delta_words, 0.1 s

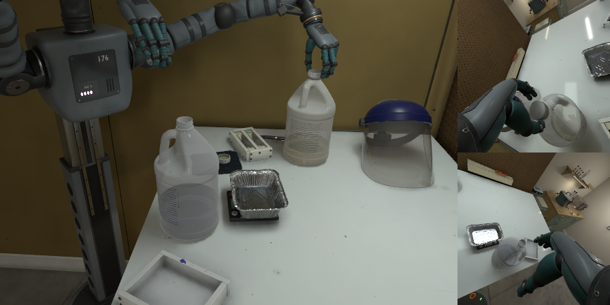R -170 223 856, 0 100 0, 66 0 -75, 96, tips 15 -12 123, 21 106 124, 4 106 125, -13 107 122, -28 104 102. L 273 341 1146, 0 100 0, -52 0 85, 54, tips 15 -12 124, 24 -81 125, 6 -81 125, -10 -40 66, -21 -39 60. Camera 643, 0 48 88, 100 -1 0

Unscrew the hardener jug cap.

R away 1 tipaway 0 L left 1 away 1 tipaway 0 close 5t500495500i500504500m500505500r500500500l500500500
